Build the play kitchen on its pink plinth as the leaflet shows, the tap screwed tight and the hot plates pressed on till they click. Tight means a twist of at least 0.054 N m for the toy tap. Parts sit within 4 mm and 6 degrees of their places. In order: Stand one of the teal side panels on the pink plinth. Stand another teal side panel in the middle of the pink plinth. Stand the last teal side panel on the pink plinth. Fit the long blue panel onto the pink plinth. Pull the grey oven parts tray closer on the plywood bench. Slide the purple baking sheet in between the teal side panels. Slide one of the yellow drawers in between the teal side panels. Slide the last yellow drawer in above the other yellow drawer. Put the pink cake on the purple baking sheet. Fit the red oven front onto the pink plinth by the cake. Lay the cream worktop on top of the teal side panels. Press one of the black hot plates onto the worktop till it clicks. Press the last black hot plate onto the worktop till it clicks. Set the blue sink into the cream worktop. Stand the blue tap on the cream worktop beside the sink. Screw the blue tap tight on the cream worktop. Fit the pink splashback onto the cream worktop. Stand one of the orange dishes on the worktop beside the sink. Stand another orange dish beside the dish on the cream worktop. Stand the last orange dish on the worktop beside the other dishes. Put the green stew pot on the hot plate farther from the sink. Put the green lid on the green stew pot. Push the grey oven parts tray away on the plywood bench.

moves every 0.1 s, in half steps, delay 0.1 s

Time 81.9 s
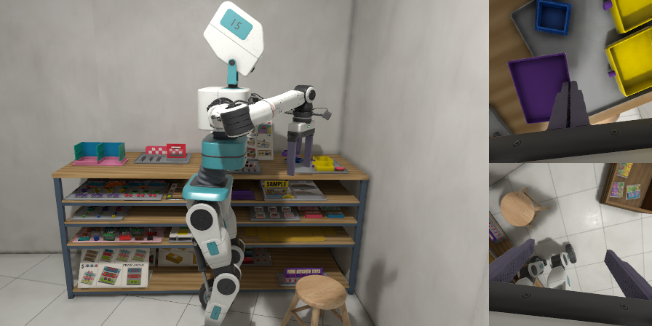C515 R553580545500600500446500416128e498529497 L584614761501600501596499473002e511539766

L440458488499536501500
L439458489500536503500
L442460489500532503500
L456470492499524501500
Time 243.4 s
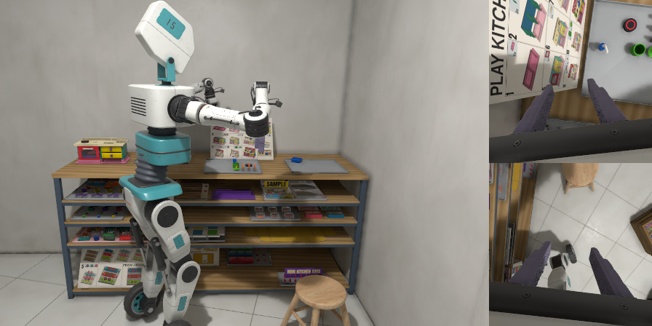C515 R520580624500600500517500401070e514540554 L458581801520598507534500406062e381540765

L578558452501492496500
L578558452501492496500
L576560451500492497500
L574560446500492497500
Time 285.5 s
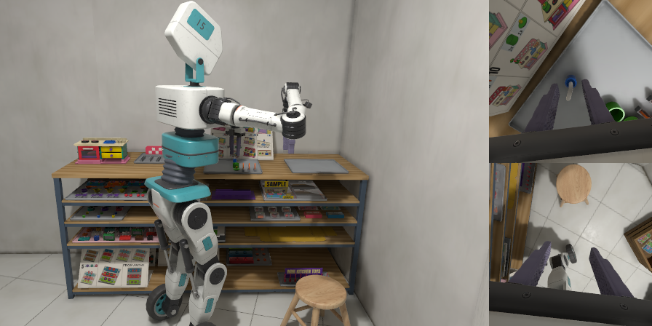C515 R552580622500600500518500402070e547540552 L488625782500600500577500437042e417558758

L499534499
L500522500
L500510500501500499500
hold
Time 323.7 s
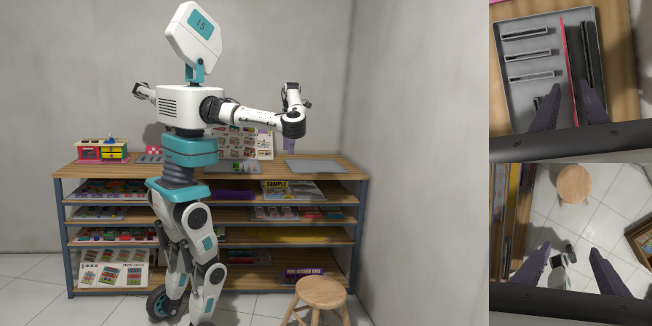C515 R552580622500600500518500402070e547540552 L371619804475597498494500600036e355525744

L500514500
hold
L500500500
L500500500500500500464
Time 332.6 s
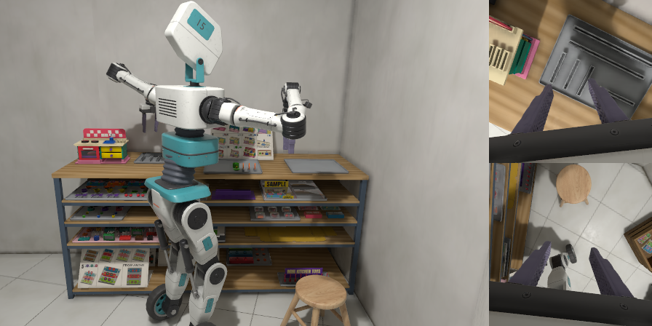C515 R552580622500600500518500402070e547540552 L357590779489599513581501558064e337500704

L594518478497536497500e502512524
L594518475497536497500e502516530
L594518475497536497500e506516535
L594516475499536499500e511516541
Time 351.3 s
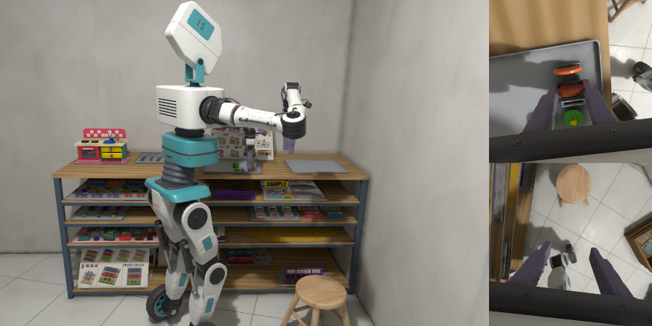C515 R552580622500600500518500402070e547540552 L511630736500600500506500400044e437567747

L466434510
L437446515
L409466522
L396478526499498501500
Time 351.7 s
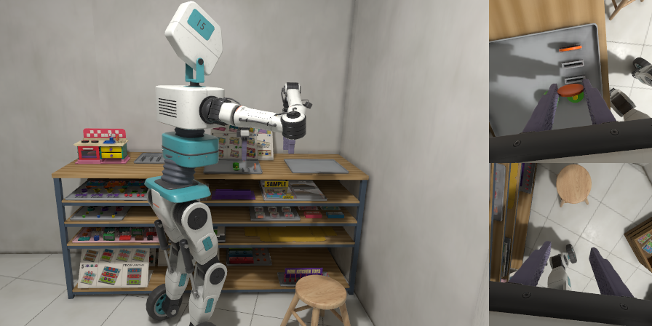C515 R552580622500600500518500402070e547540552 L500618738501600500506500400044e430563753

L393482526
L395484525
L393484524
L393484524
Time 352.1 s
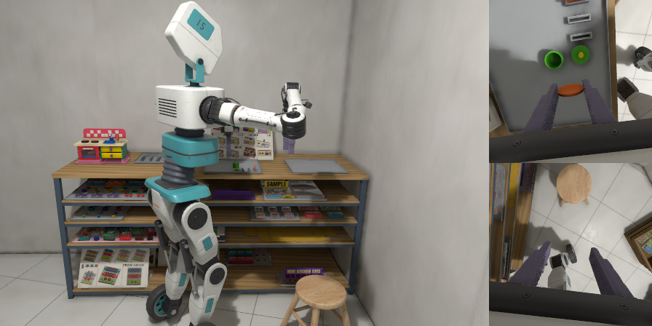C515 R552580622500600500518500402070e547540552 L477614744501600500506500400044e407560758

L393484524
L393484524
L395482525499498501500
L396482524
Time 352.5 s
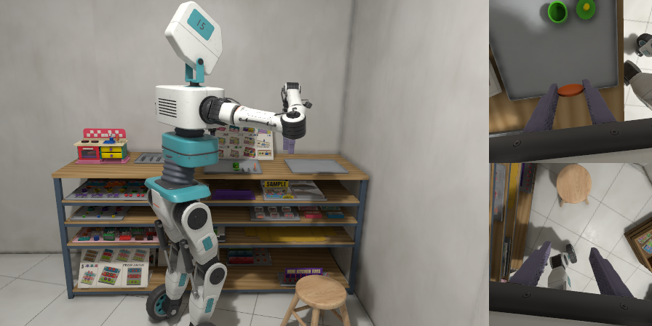C515 R552580622500600500518500402070e547540552 L453610748501600500507500400044e382551757

L395482522
L395482522
L395482522
L395482522
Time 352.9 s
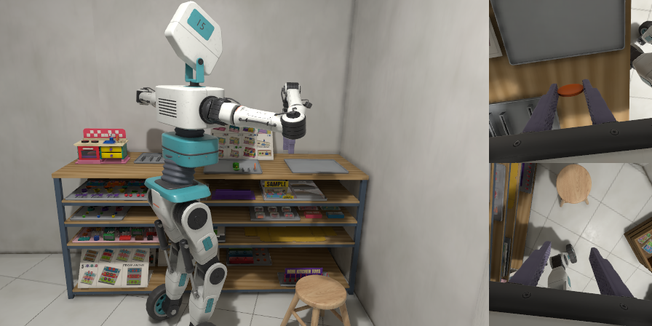C515 R552580622500600500518500402070e547540552 L430606753501600500507500400044e358533747

L395482522499498501500
L393482521
L395482522
L395482522e462458415
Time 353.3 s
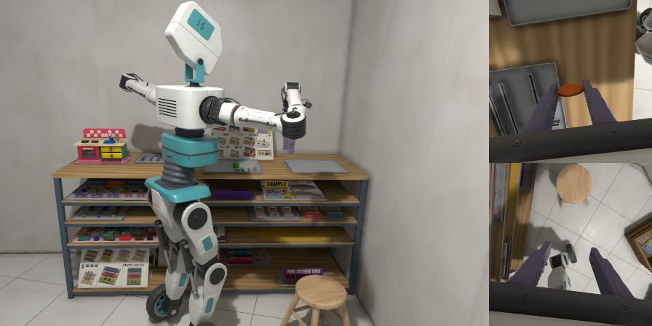C515 R552580622500600500518500402070e547540552 L406602757501600500508500400044e343513728

L395482522e467472421
L395482519e475478427
L395482519e481484436
L395482519500498503500e485492445
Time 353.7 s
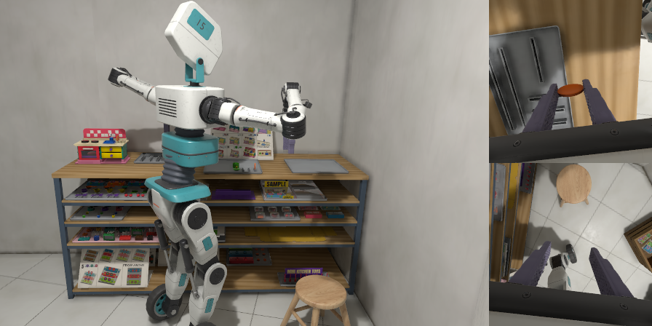C515 R552580622500600500518500402070e547540552 L383598761501600500508500400044e336506710

L395482519
L395482519
L395482519
L395482519
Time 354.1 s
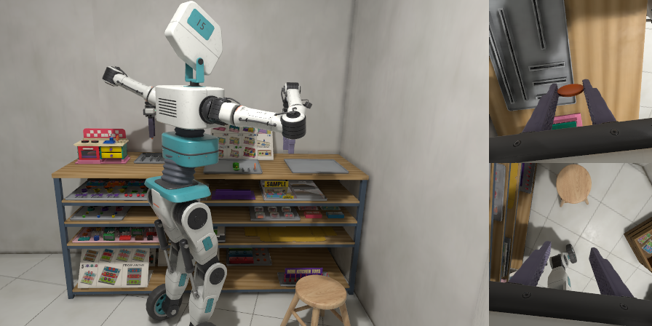C515 R552580622500600500518500402070e547540552 L359594764500600500509500400044e333505698

L393482518
L393482518
L396482518500498500500
L396482518e495518509
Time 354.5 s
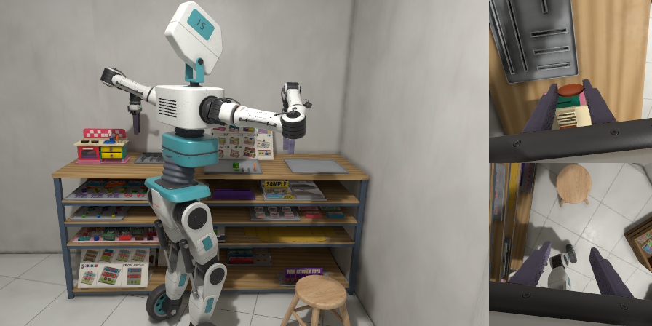C515 R552580622500600500518500402070e547540552 L335590768501600500509500400044e332506695

L397484516e496518516
L409496516e498518523
L427508514e498520523
L459520509
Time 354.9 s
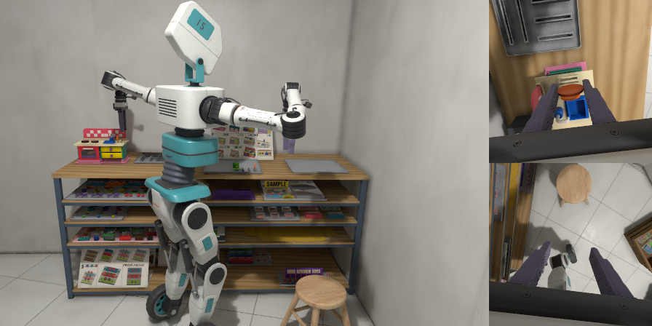C515 R552580622500600500518500402070e547540552 L314588771501600500510499401044e331510698

L487526502
L500516500
L501506501
hold
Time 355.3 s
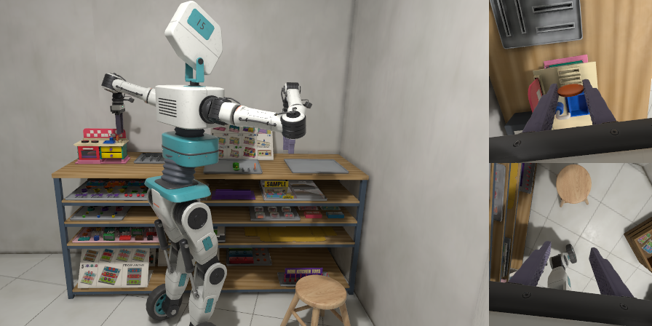C515 R552580622500600500518500402070e547540552 L311592771500600500510500401044e331513700

hold
L503510500
L503520500
L501530501500502500500
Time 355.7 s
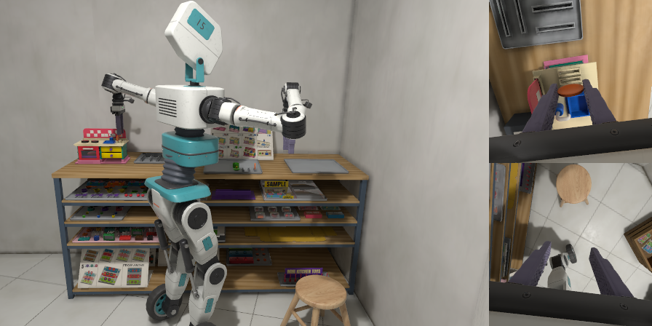C515 R552580622500600500518500402070e547540552 L311593771500600500510500401044e331513700

L500534500
L501530501
L500522500
L500516500
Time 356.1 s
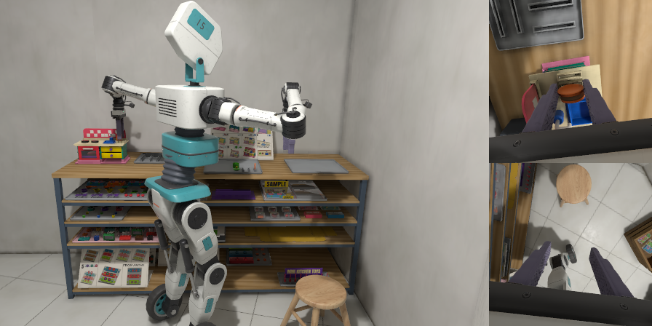C515 R552580622500600500518500402070e547540552 L311600771500600500509500400044e330516701

L500512500
L500506500
hold
hold
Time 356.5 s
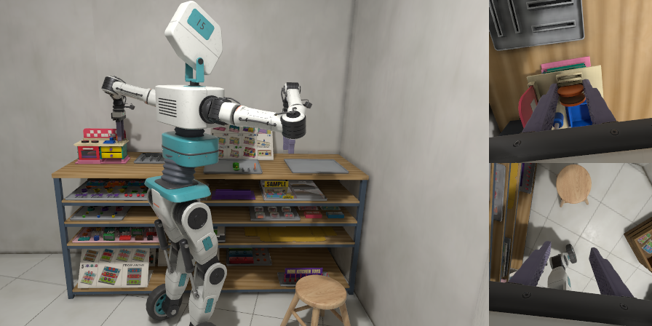C515 R552580622500600500518500402070e547540552 L311602771500600500509500400044e330517701

L500500500500500500516
hold
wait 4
L500498500
L500488500
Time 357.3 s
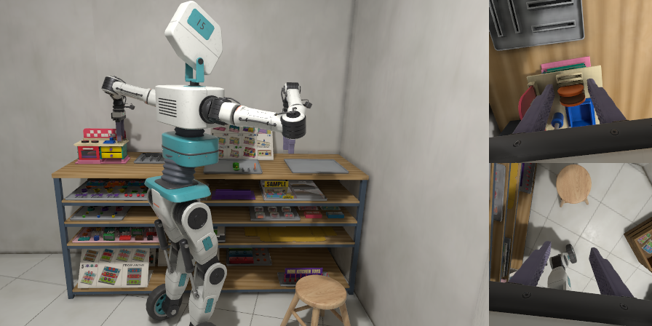C515 R552580622500600500518500402070e547540552 L311602771500600500509500400060e330517701

L500472500500500500504
L503448500
L513434498
L549456491
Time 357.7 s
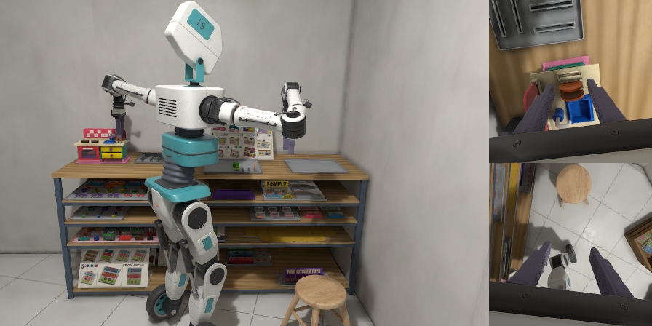C515 R552580622500600500518500402070e547540552 L311596771500600500509500400060e331514700

L586490487e502480474
L601510485e501488479
L603514484e502488489
L606516483e504486496
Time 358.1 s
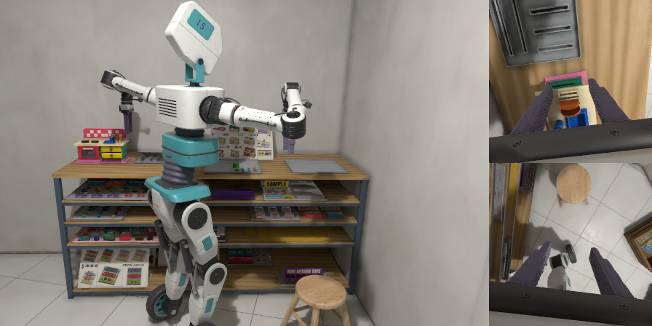C515 R552580622500600500518500402070e547540552 L327591769500600500509500400064e331509696

L604516482e504490504
L603516484e505492510
L603516484e506494520
L606514483500502497500e507496525
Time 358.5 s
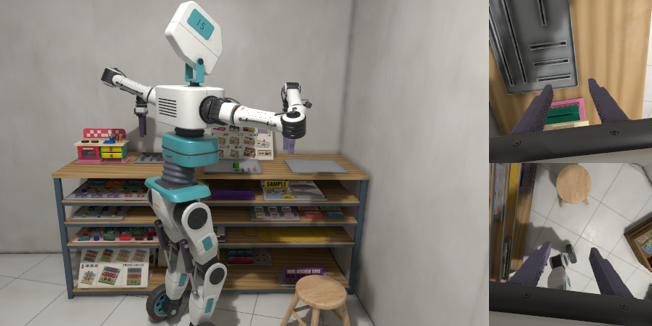C515 R552580622500600500518500402070e547540552 L350594766500600500509500400064e333506696

L604516482e508500532
L604516482e511500541
L604514482e513506550
L603514484500500500500e515512557
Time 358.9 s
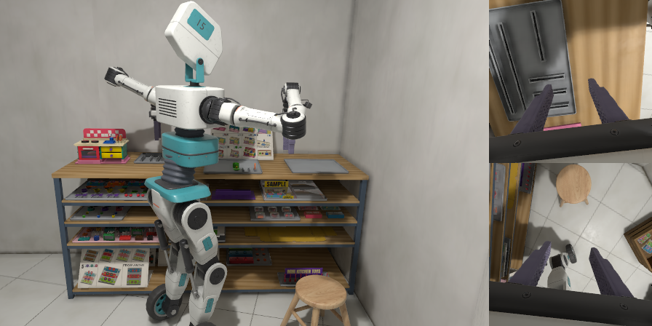C515 R552580622500600500518500402070e547540552 L374598763500600500508500400064e335505704

L601516482
L603516481
L603514481
L603514481500502497500
